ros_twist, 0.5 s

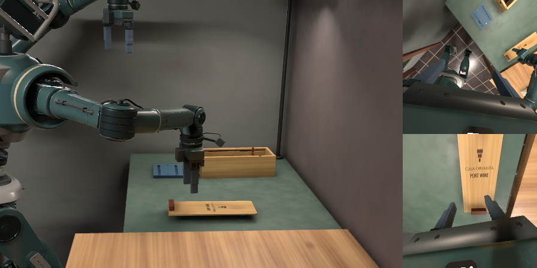R 364 -476 927, 0 0 -100, -42 -91 0, 66. L 348 -122 1295, 0 0 -100, 0 -100 0, 110. Base. Camera -587 -1551 1486, 65 71 -27, 74 -67 3

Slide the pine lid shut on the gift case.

right_twist: {linear: {x: -0.107, y: 0.027, z: -0.035}, angular: {x: 0.01, y: -0.02, z: -0.36}}
right_gripper: {position: 0.066}
left_twist: {linear: {x: 0.000, y: 0.000, z: 0.000}, angular: {x: 0.00, y: 0.00, z: 0.00}}
left_gripper: {position: 0.110}
cmd_vel: {linear: {x: 0.000, y: 0.000}, angular: {z: 0.000}}
